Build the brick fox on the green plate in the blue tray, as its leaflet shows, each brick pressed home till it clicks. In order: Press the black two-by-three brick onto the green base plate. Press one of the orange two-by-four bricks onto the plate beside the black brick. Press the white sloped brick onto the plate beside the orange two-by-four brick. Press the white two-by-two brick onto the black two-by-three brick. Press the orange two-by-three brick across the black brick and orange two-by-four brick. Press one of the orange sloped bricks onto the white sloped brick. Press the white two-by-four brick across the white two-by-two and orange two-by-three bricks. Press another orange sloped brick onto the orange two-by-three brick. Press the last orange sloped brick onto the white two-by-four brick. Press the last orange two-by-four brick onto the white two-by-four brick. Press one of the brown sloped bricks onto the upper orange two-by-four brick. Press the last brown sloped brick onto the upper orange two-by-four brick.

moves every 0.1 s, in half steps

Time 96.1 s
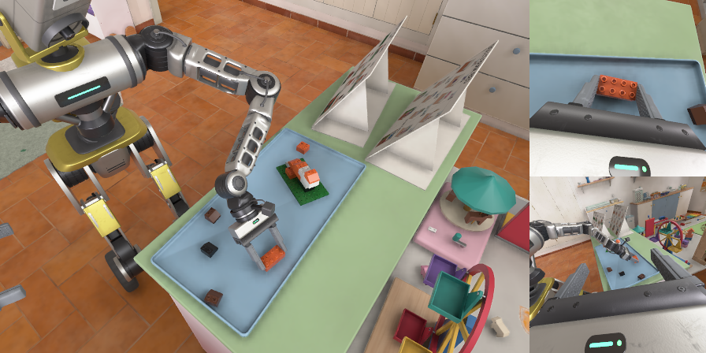C550 R412611304582517555556497417110e330646317 L507693341546572448425500434062e501635437

L502456504500500500490
L510436520500502500500
L520438550500506500500
L529444572500510500500e519458586
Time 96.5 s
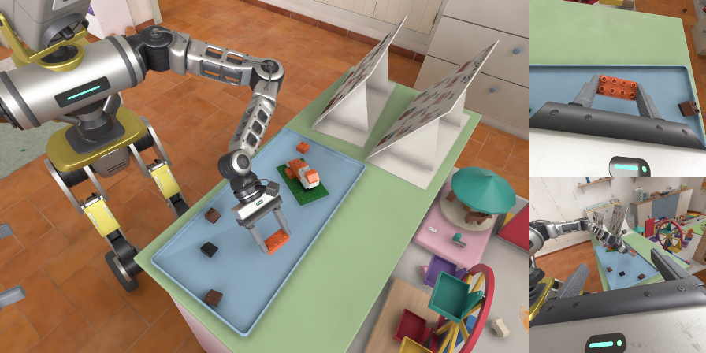C550 R412612304582517555556497417110e330646317 L510680348544572446423500437062e504630444

L533452582500512500500e513456602
L535458584500512500500
L535464586500512500500
L537466586500512500500
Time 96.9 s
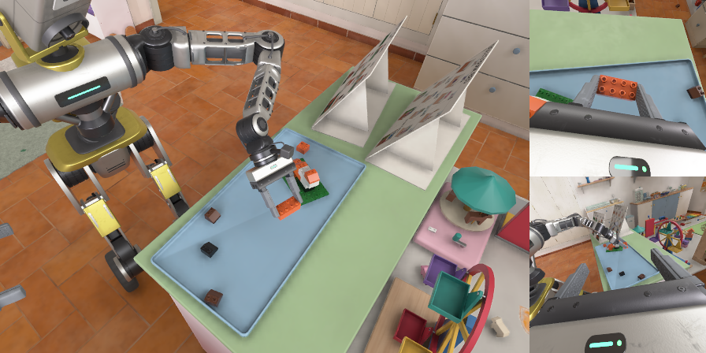C550 R412611304582517555556497417110e330646317 L518671367539572442417500444062e505621466

L537468588500512500500
L535472588500512502500
L537476588500510500500
L537480590500512500500
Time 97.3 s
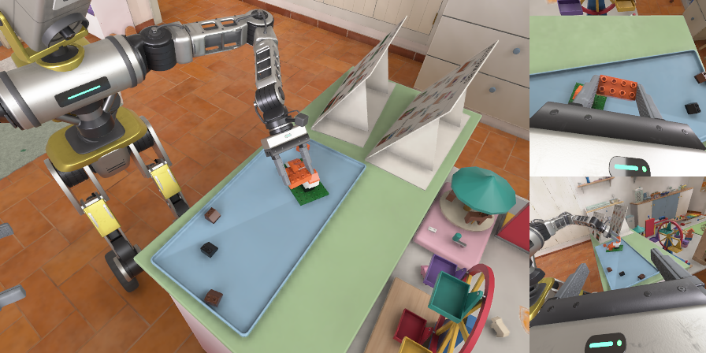C550 R412611304582517555556497417110e330646317 L526665386534572439413500451062e498616488

L537486592502512500500
L533498580500510500500
L525514560500508500500
L514522536502506500500
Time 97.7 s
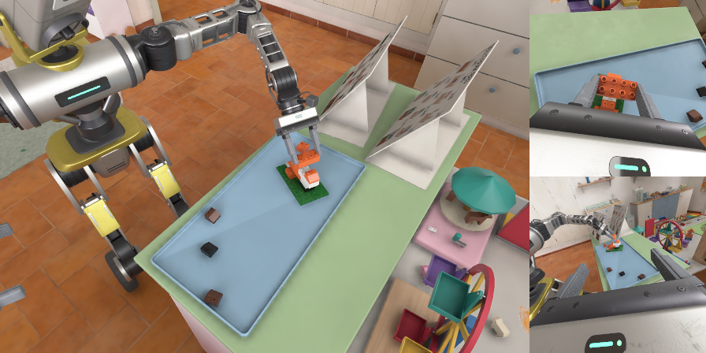C550 R412611304582517555556497417110e330646317 L532666401529572437409500458062e490613501

L506520514
L502518502
L500514500
L500512500
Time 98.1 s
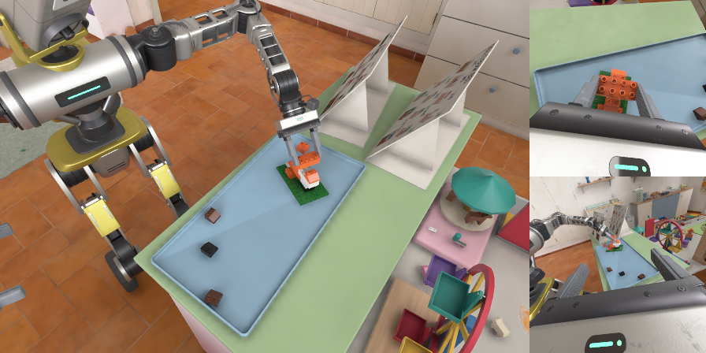C550 R412611304582517555556497417110e330646317 L532669402529572437409500458062e489613502

hold
L500504500
L500504500
hold
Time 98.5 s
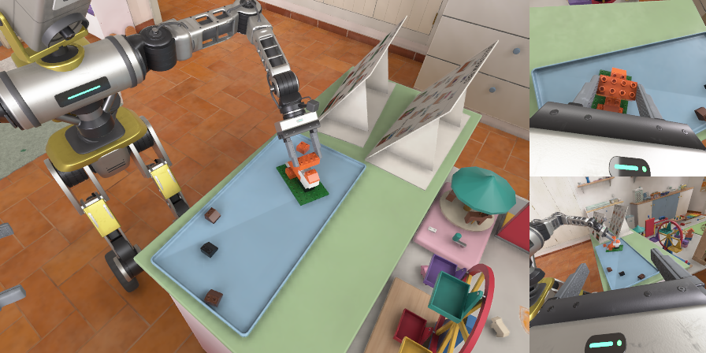C550 R412611304582517555556497417110e330646317 L532670402529572437409500458062e489613501

hold
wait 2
L500514498
L500524496500502500500
L500524496
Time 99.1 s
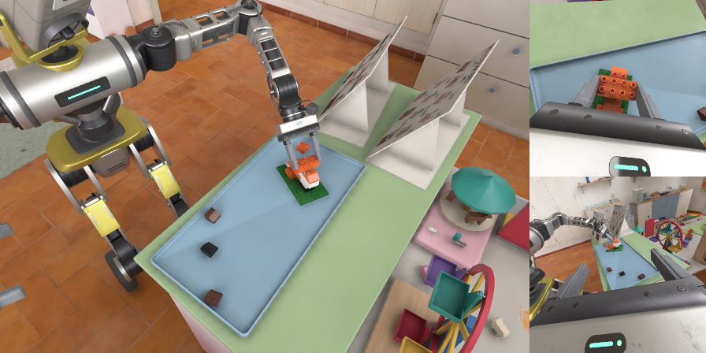C550 R412611304582517555556497417110e330646317 L532673402528572437409500459062e490614501

L502514496
L502510498
L500508500
L500508500
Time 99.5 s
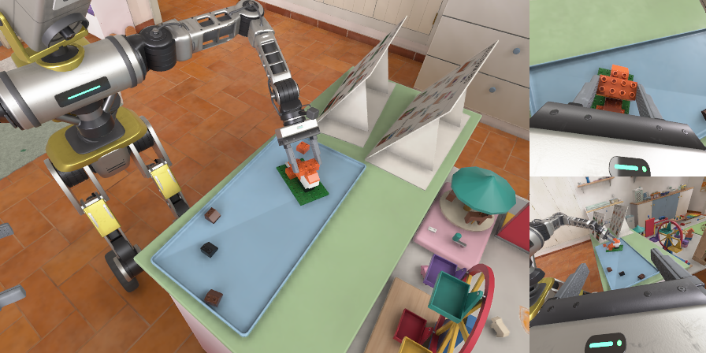C550 R412611304582517555556497417110e330646317 L533675401528572437409500459062e491614500

L500510500
L498516502502500502500
L496526506504500504500
L496538508508500506500
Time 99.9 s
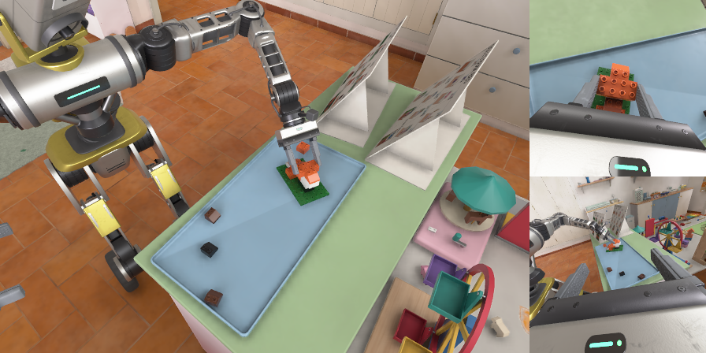C550 R412611304582517555556497417110e330646317 L533677401528572436409500459062e491614499

L496544510510498506500
L494546512
L496544510
L496528506506500504500
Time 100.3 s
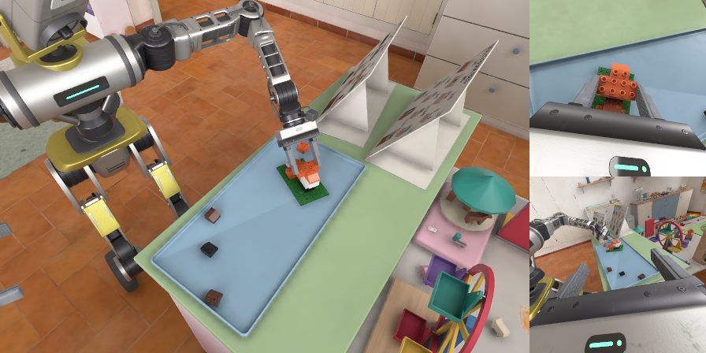C550 R411611304582516555556497417110e330646318 L533677401529572437409500459062e491614499

L498512502502500502500
L498508502
hold
hold
L500500500500500500500
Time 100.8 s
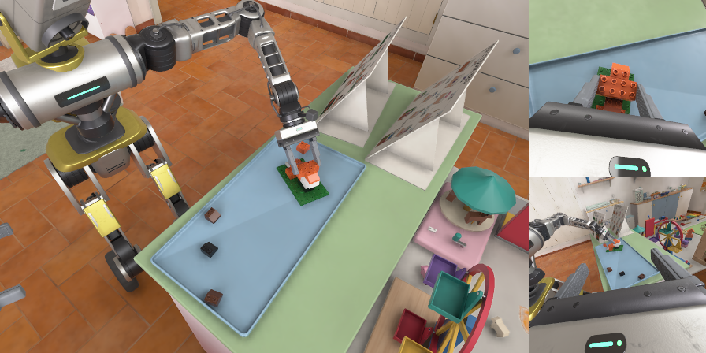C550 R412611304582517555556497417110e330646317 L533677401529572436409500459062e491614499

hold
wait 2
L500500500500500500517
hold
hold
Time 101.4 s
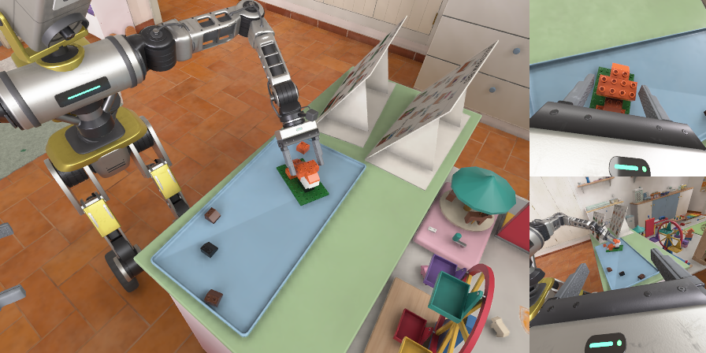C550 R412611304582517555556497417110e330646317 L533677401529572436409500459079e491614499

hold
L500498500
L498478496
L492450490500502500500
L476442466500510500500
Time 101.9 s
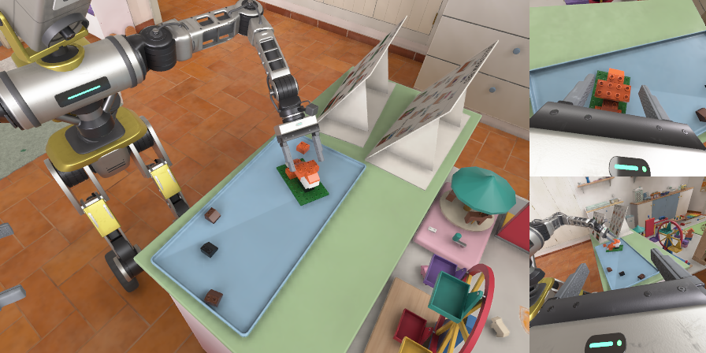C550 R412611304582517555556497417110e330646317 L531670400528572436408500460079e491614500

L455452436500518500500
L443470416500522500500
L439480413500524500500
L437486413500526500500
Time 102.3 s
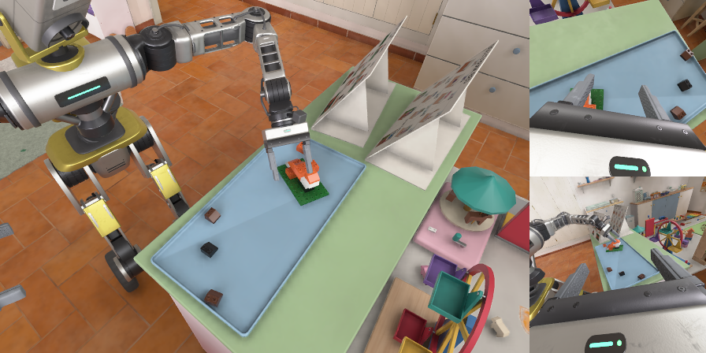C550 R412611304582517555556497417110e330646317 L519664382517572432403500476079e496616492

L437492413500524500500
L437496411500524500500
L437500413500524500500e529506422
L437502413498524500500
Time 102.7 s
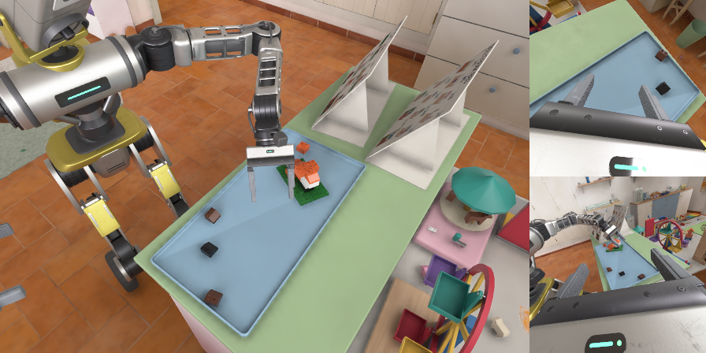C550 R412612304582517555556497417110e330646317 L505663363504572431400501494079e503619475

L437504413498524500500
L437510415500526500500
L437512415500526500500
L439516415500524500500
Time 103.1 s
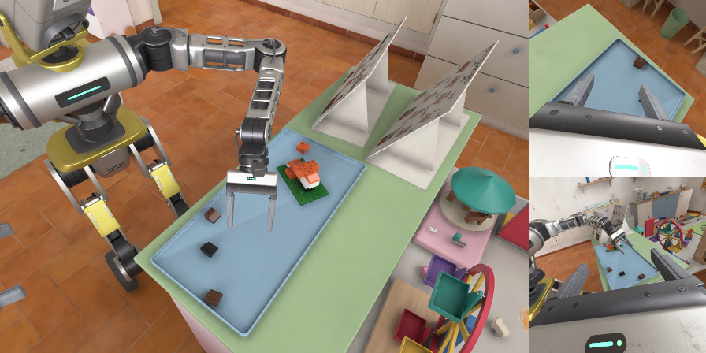C550 R412611304582517555556497417110e330646317 L491665344491572431401500514079e506622456

L439520417500522500500
L439524417500522500500
L439530419500524500500e481516412
L445544424500522500500e475518416
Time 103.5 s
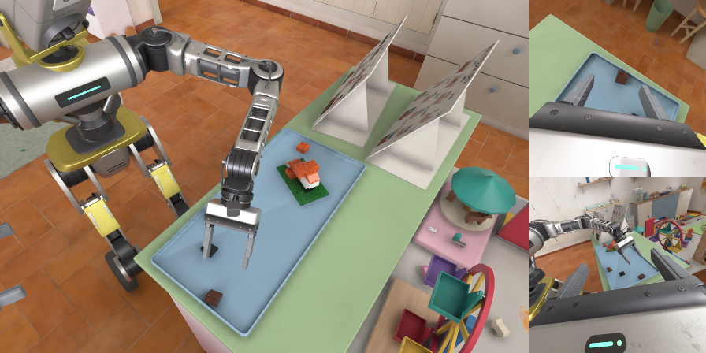C550 R412611304582517555556497417110e330646317 L478671326479572434405500531079e503626435

L451554430498520500500e469528424
L464560450498514500500e472534446
L480556474500508500500e478534468
L494542490
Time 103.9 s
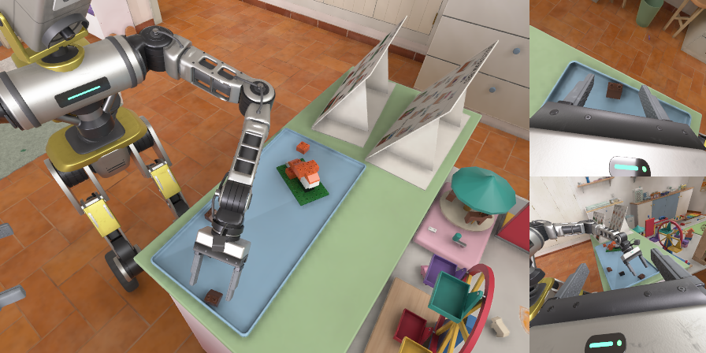C550 R412611304582517555556497417110e330646317 L471683317472572436408500540079e497632423

L500524498
L500512500
hold
hold
hold
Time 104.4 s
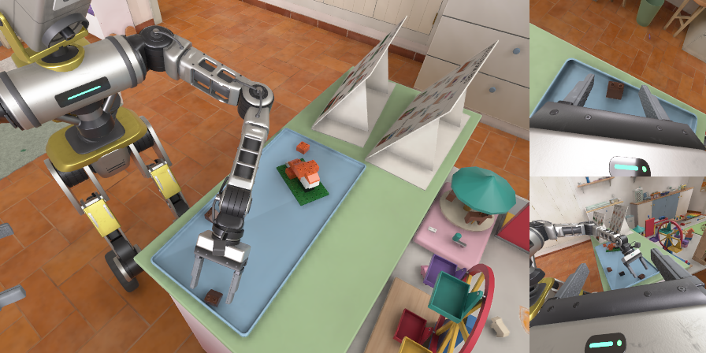C550 R412611304582517555556497417110e330646317 L471686317473572436408500539079e496634422

L502516502500496500472
L504532502500494500500
L502534502
L500522500
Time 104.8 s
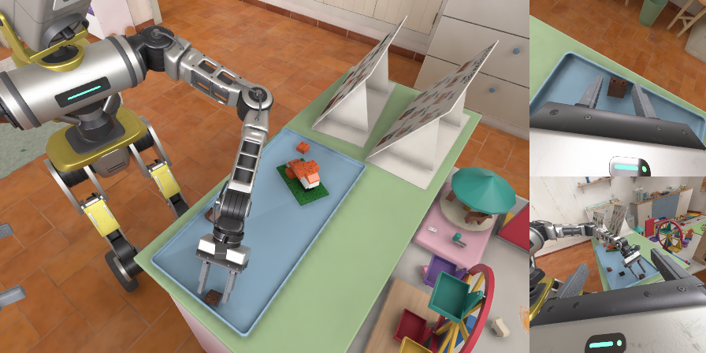C550 R412612304582517555556497417110e330646317 L471690317474572435407500537051e496636422

L500512500
hold
hold
hold
L500500500500500500460
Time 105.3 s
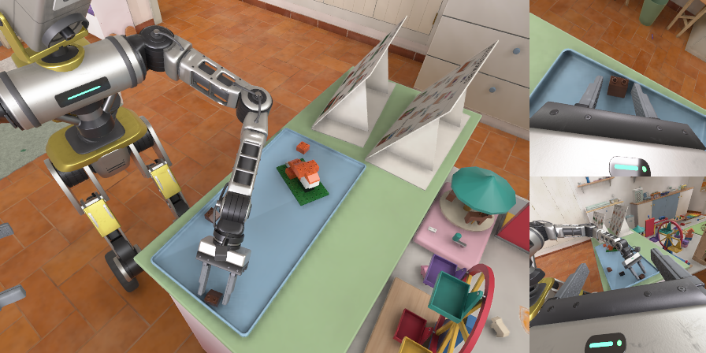C550 R412611304582517555556497417110e330646317 L471692317474572435407500537051e495637422

L500500500500500500460
L500500500500500500466
hold
L502484502500498500500
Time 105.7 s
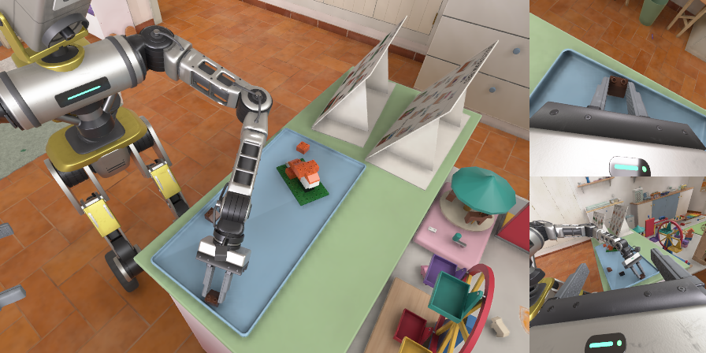C550 R412611304582517555556497417110e330646317 L471692317474572435407500537030e495637422

L504456506500494500500
L514444516500486500500
L526454530500474500500
L536466540500466500500
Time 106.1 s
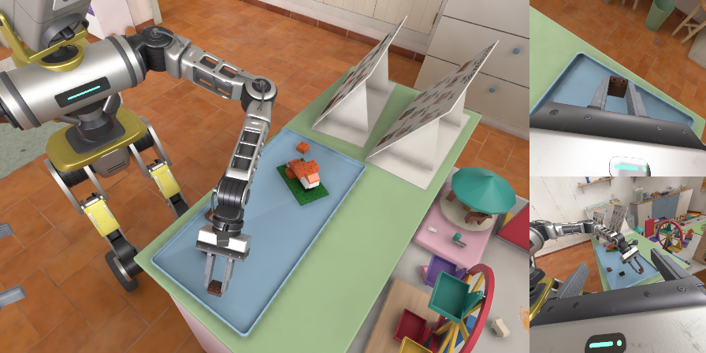C550 R412611304582517555556497417110e330646317 L475682321482572433404500526030e499631427

L538472544500464500500
L538476544500462500500
L538480544500462500500
L538482544500462502500
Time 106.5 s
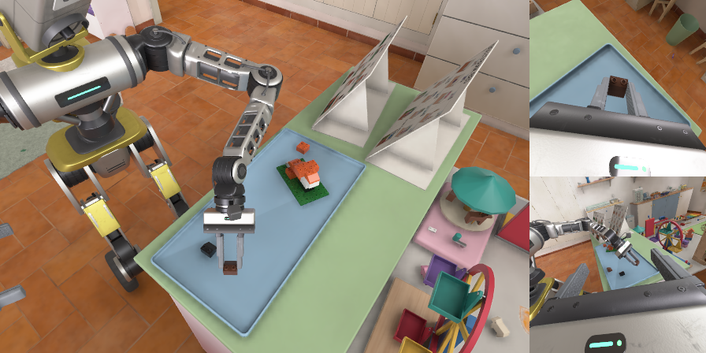C550 R412611304582517555556497417110e330646317 L483677330501572430400501499030e503629437

L538482546500462502500
L538484546500462500500
L538484546500462500500e506492530
L538486546500462500500
